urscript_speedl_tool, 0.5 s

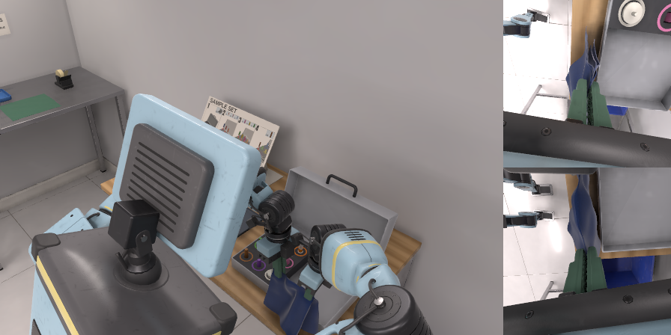R 153 851 684, -12 99 8, 59 1 81, 3. L 80 851 756, 8 99 -10, 78 1 63, 4. Base. Camera 1022, 0 56 83, 100 0 0

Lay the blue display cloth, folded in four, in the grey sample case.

speedl(in_tool([-0.028, 0.171, 0.051, -0.02, -0.01, -0.01]), a=5) # right
rq_move(255) # right
speedl(in_tool([0.027, 0.169, 0.051, -0.02, 0.01, 0.00]), a=5) # left
rq_move(243) # left
set_base([0.000, 0.000, 0.000])
